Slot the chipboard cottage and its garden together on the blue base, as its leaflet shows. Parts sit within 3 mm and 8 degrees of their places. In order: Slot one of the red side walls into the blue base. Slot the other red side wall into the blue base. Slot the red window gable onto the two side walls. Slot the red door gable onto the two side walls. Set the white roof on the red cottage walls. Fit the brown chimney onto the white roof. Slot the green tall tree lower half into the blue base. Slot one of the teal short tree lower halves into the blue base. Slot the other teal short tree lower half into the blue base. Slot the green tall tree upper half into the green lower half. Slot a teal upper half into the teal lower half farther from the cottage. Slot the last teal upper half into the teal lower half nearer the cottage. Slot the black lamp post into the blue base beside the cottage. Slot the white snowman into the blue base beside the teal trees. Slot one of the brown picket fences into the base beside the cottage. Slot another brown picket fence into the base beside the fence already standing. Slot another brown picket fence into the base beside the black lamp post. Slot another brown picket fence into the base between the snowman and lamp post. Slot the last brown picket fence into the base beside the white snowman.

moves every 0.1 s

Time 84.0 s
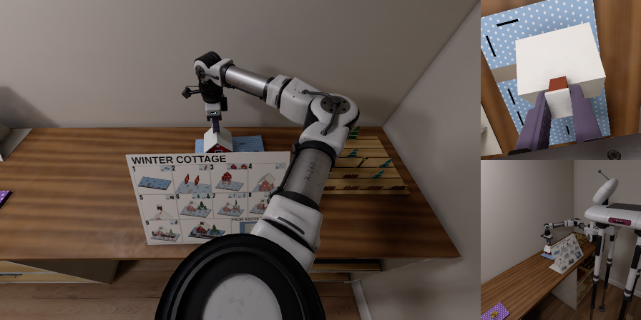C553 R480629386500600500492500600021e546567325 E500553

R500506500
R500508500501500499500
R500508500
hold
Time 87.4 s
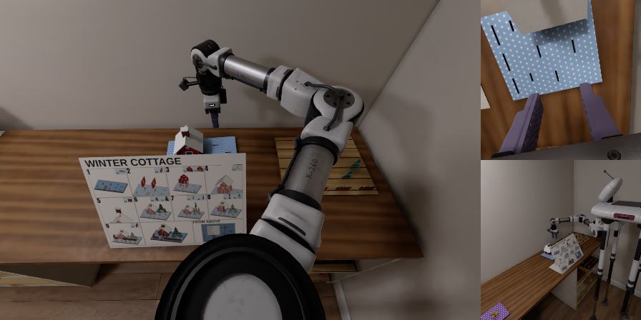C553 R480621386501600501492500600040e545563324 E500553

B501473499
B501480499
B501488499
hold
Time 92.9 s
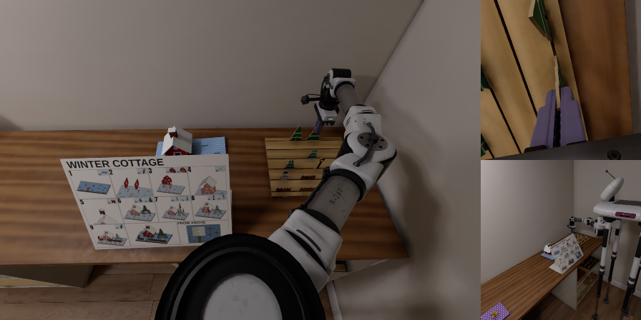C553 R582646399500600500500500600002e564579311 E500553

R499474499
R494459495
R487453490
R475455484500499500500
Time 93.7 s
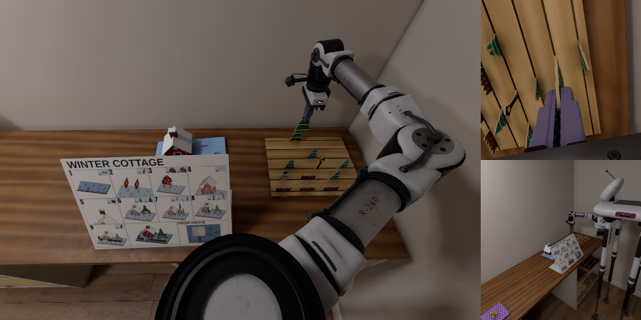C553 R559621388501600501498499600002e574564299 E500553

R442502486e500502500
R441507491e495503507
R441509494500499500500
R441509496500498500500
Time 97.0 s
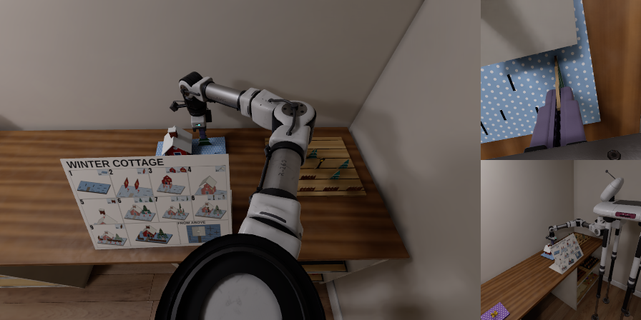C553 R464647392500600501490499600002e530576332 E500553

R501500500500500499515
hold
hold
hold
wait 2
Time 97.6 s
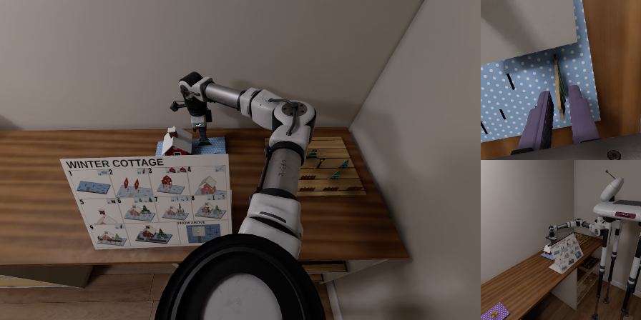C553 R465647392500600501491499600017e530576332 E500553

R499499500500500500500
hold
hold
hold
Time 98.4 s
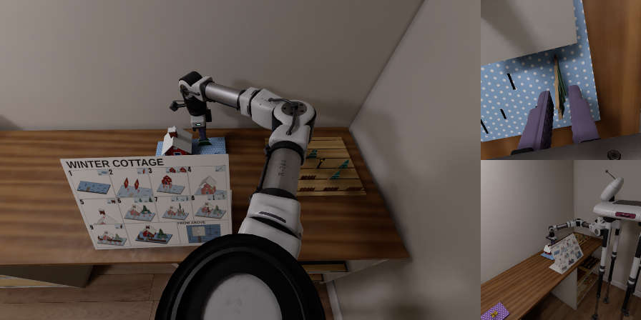C553 R465645392500600501491499600017e530575332 E500553

R505469498
R511469496
R526475491500501500500e525490490
R541484486500502500500
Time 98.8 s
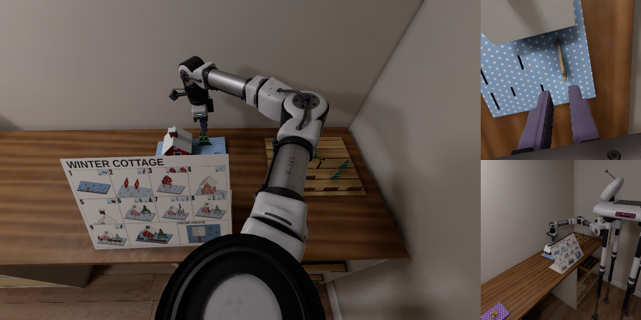C553 R470633390501600501491499600017e536569330 E500553

R550493483
R551498482500502500500
R551501482
R552503482499502500500
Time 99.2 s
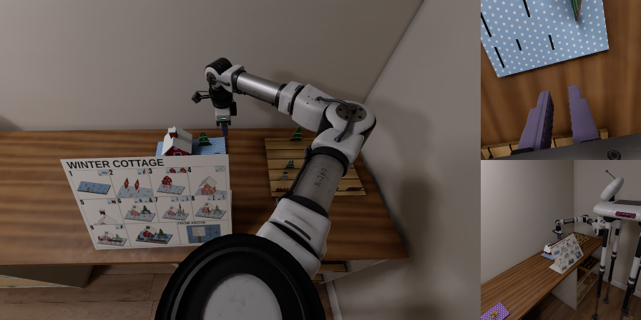C553 R490632383500600502494498600017e554568319 E500553

R552505482
R551506482499501500500
R551506482499502500500
R551506482
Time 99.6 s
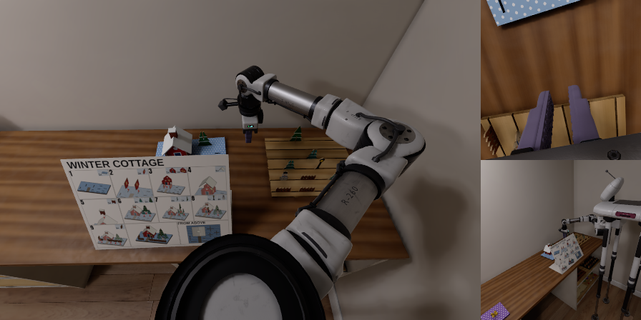C553 R512634375500600501496499600017e569568306 E500553

R551507482500502500500
R551508482
R550508483500501500500
R548509483499502500500
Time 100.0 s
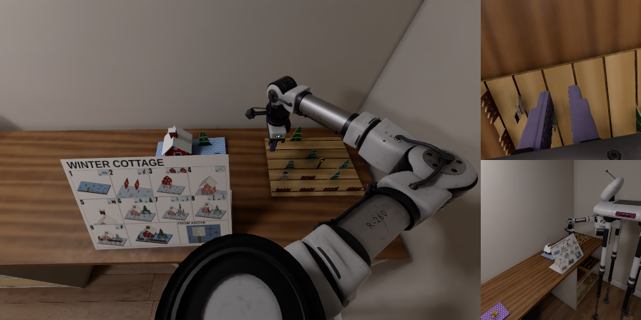C553 R533637368500600501498499600017e579569291 E500553

R543509485e515508471
R536509488e511508477
R526509492e507504484
R517509494500501500500e504504491
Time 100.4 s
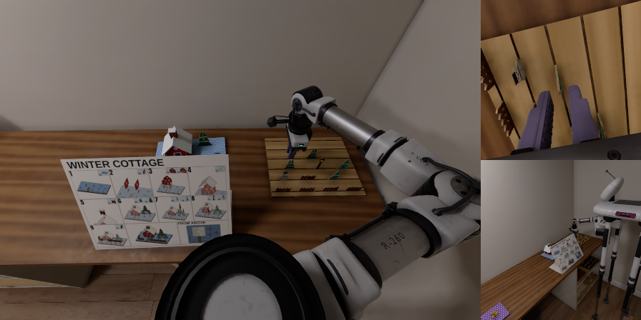C553 R548641362500600500499500600017e584571281 E500553

R508506497e502503495
hold
hold
hold
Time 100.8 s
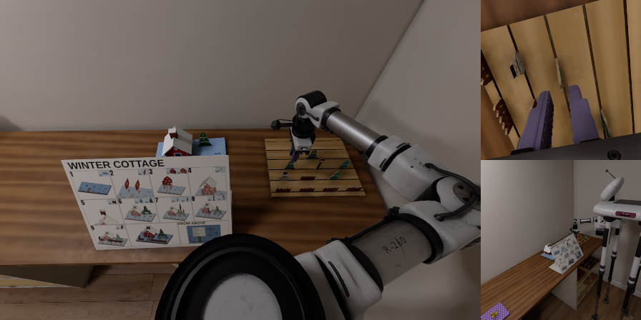C553 R550643361500600500500500600017e585573279 E500553

hold
R500508499500499500500
R500517499
R499523499
R499523500
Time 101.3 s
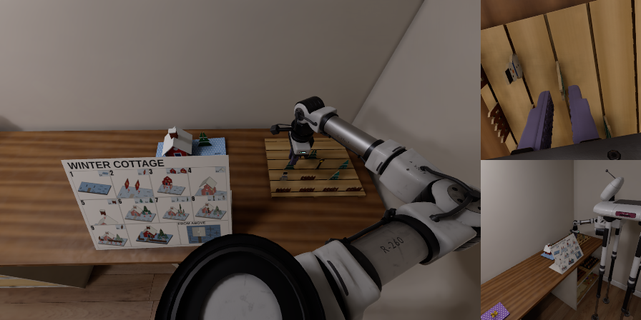C553 R550649361500600500499500600017e585576279 E500553

R500517500
R500509500
hold
hold
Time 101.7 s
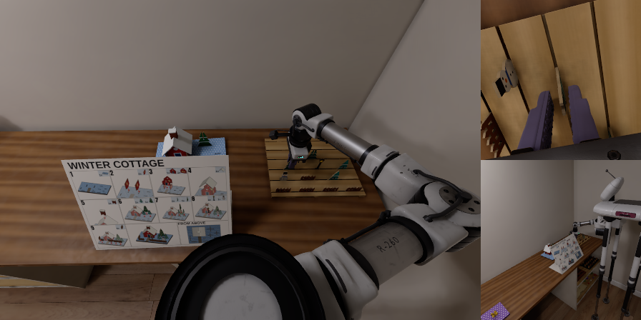C553 R550654361500600500499500600017e585578280 E500553

R500500500500500500482
hold
hold
hold
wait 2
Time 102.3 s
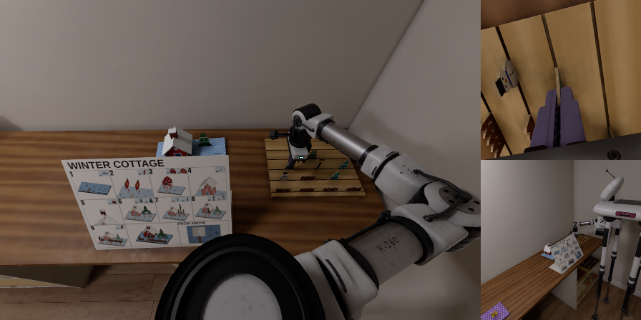C553 R550654361500600500499500600002e585578280 E500553

hold
hold
R500490500
R497481501
R485476504500499500500
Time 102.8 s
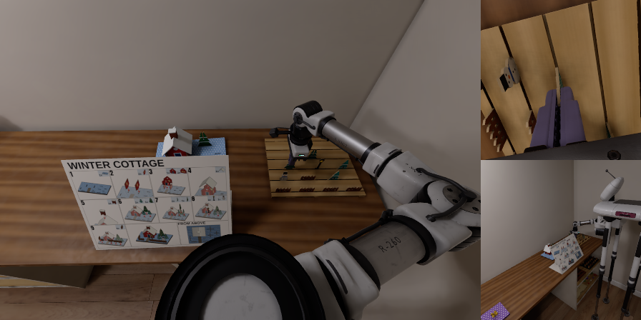C553 R550650361500600500500500600002e585576280 E500553

R470477508
R458484512500498499500
R450491514
R447496515500498500500
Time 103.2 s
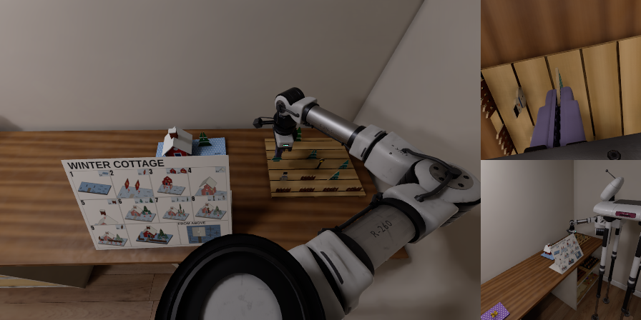C553 R534643366501600500497500600002e580572290 E500553

R447499515
R448501515500498501500
R448503515500498500500e473506535
R447504515500498500500e471507534
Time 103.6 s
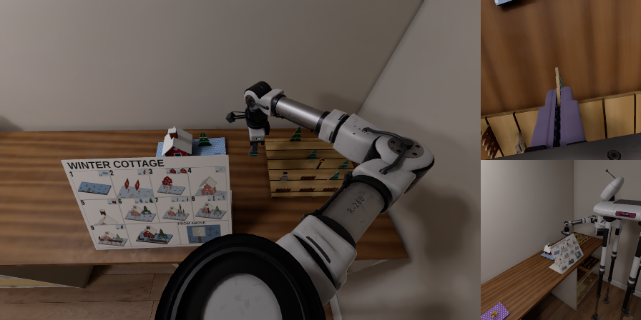C553 R512643372500600500495500600002e570573305 E500553

R447504515e468506533
R449504515501498500500e467504531
R451505514
R456507512500498501500
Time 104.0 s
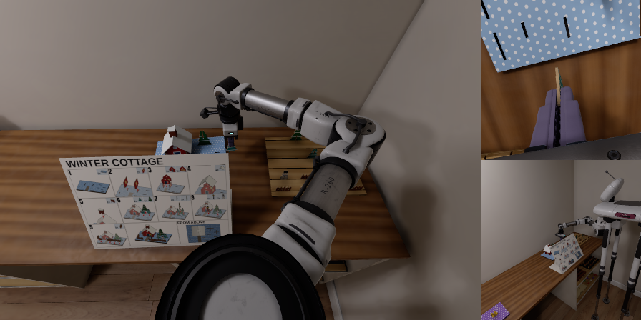C553 R491643378501600500492500600002e556574318 E500553

R463507510
R474509507500499500500
R483509505
R492506503
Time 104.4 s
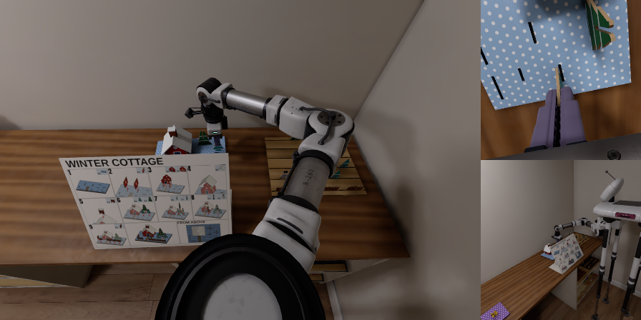C553 R479646382500600500491500600002e547576324 E500553

hold
hold
hold
R500502499
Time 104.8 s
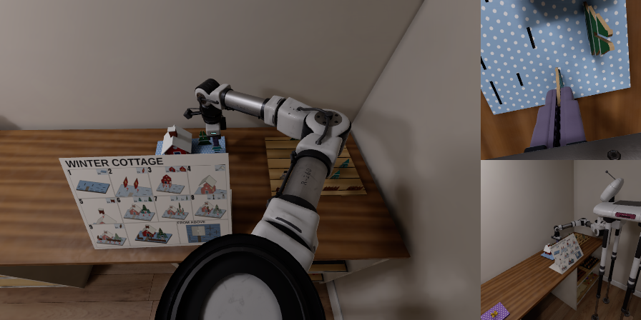C553 R478647382500600500491500600002e546576325 E500553

R500505499
R500508499
R500510500
R500510500
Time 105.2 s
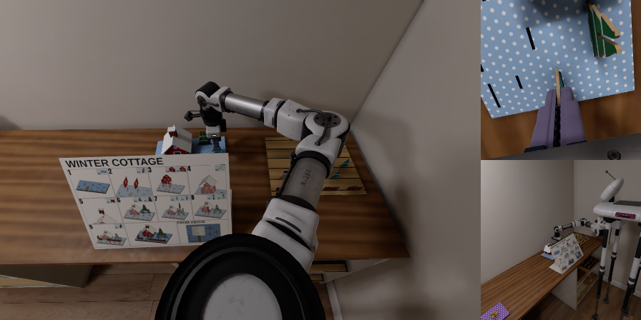C553 R478650382500600500491500600002e546577325 E500553

R500508500501500501500
R500505500
hold
hold
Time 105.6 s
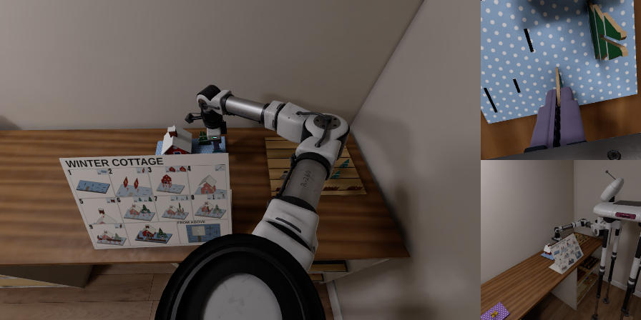C553 R478652382500600501491499600002e546579324 E500553

R501501500500500500515
R501500500
hold
hold
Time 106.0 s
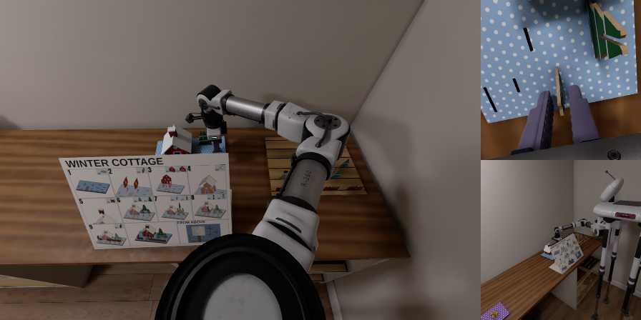C553 R479652382499600501491499600017e547578324 E500553

hold
hold
hold
hold
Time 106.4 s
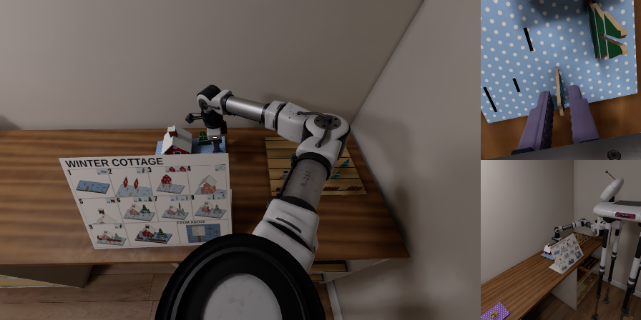C553 R479652382499600501491499600017e547578324 E500553

hold
R500488500
R501476500
R508469499
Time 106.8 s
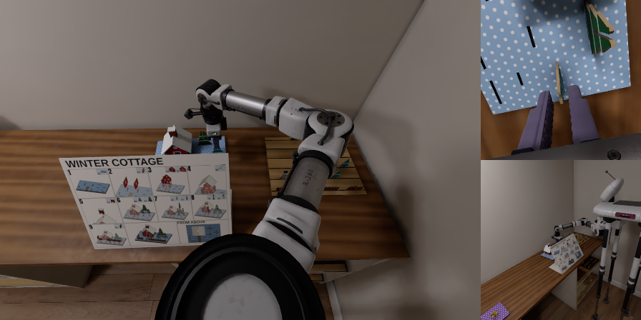C553 R479645382499600501491499600017e547576324 E500553

R518470498
R535477498
R547484497500501500500
R555491496500502500500
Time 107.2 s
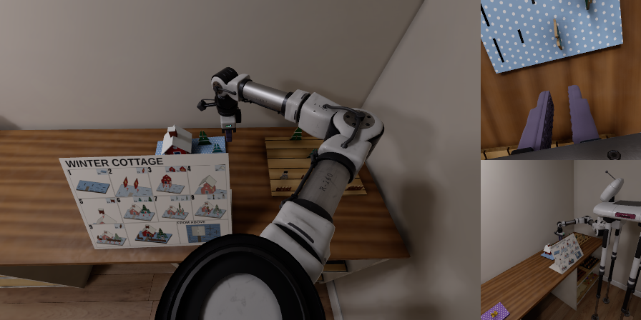C553 R494637380500600501492499600017e556570318 E500553

R556495496
R557498496499502500500e528502474
R556499496e526502473
R556500496e523501474
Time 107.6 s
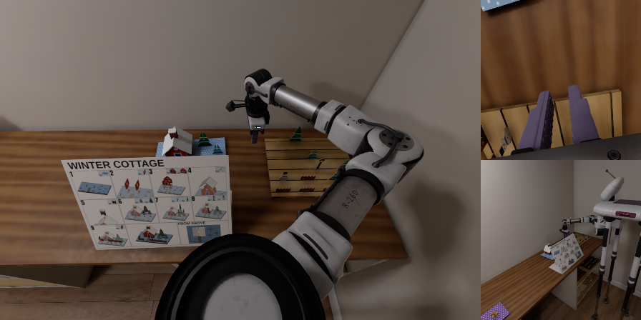C553 R518637379499600501494499600017e568571306 E500553

R557502496500501499500
R557501496500502499500
R556502496
R555503496500502500500
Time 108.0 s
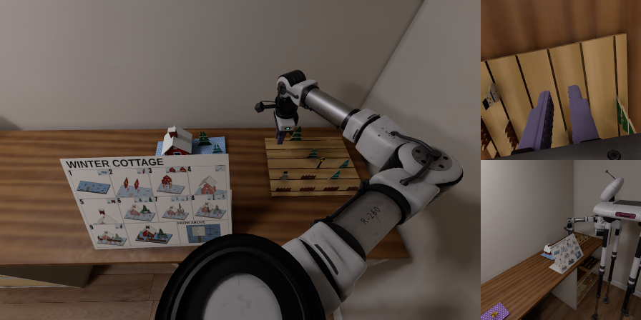C553 R541637377500600501496499600017e577571296 E500553

R556503496
R555504496499502500500
R553505496
R547506496
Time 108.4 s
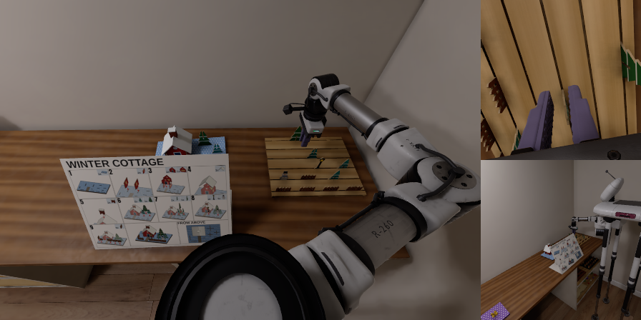C553 R564639375500600500498500600017e581571288 E500553

R541506497500501500500
R529507498
R519508498
R509505499500500499500
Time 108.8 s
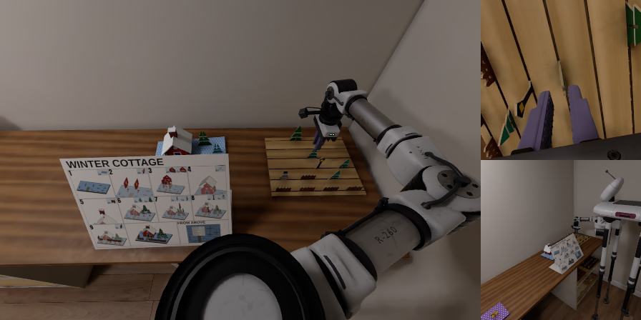C553 R575642373499600500499500600017e583573285 E500553

hold
hold
hold
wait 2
R500509501
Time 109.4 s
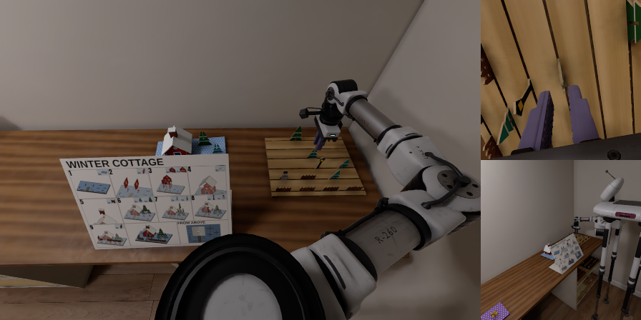C553 R575642374500600500499500600017e583573285 E500553

R500518501
R500524501
R500524500
R500517500
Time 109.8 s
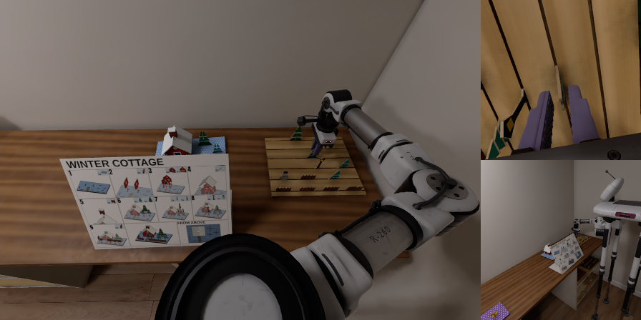C553 R575651374500600500499500600017e582577286 E500553

R500509500
R501503500
hold
hold
R500500500500501500482
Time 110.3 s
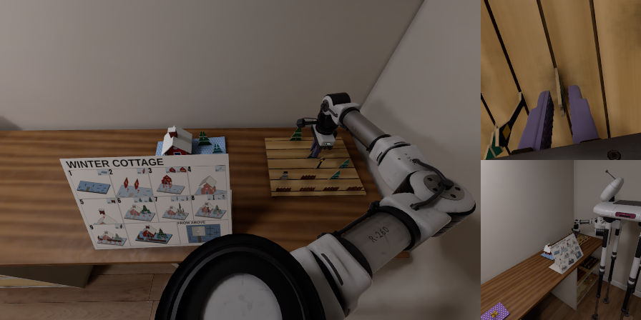C553 R575652374500600500499500600017e582579286 E500553

hold
hold
hold
hold
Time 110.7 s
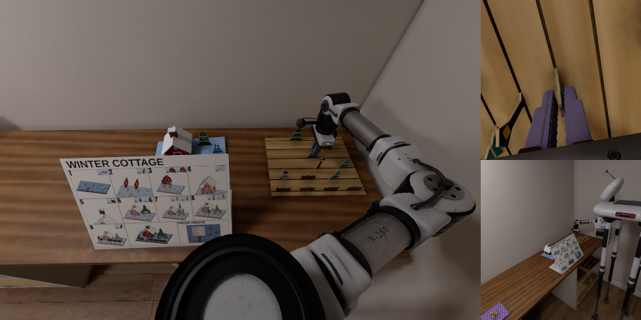C553 R575652374500600500500500600003e582579286 E500553

hold
hold
hold
R499490500
R496481500
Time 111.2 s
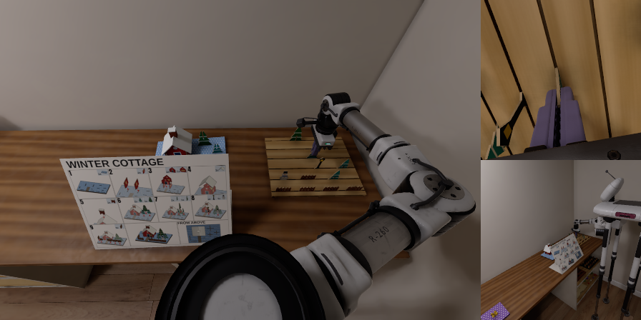C553 R575651374500600500500500600002e582578286 E500553

R483476500501499500500
R466478500e499492503
R453483500500499500500
R447490500499499500500
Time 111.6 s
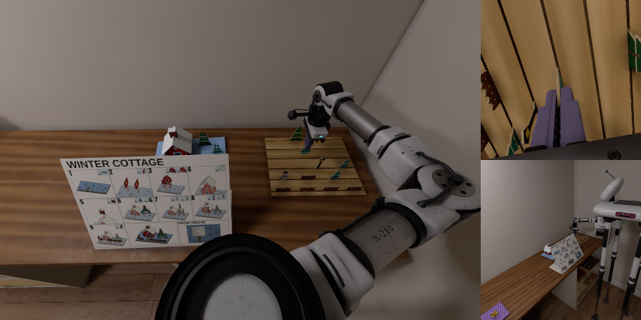C553 R563643374500600501499499600002e582574286 E500553

R445494500
R444496500500498500500
R444497500
R444498500
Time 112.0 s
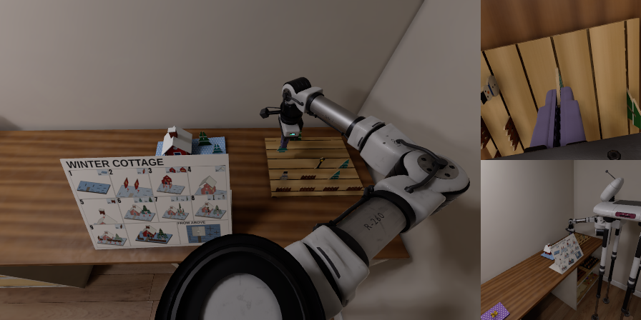C553 R540641374501600500497500600002e578572293 E500553

R444499500500499501500
R445500500500498501500
R445500500
R444500500500499500500e478504527
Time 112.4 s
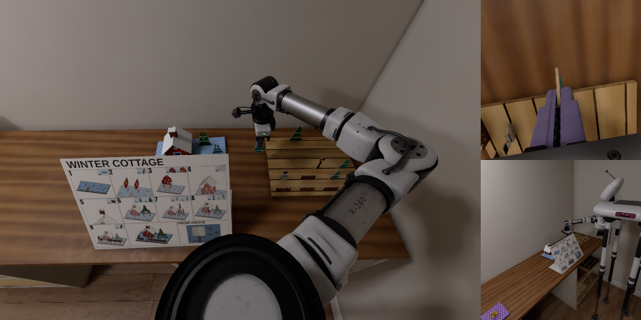C553 R520640374500600500495500600002e571572303 E500553

R444500500500499500500
R444500500500498500500
R445500500
R445501500
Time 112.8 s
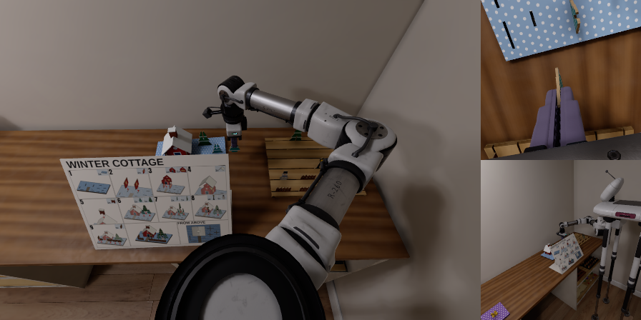C553 R494640375500600500493500600002e560573315 E500553

R445504500500499500500
R447506500500498500500
R454509500
R462511500
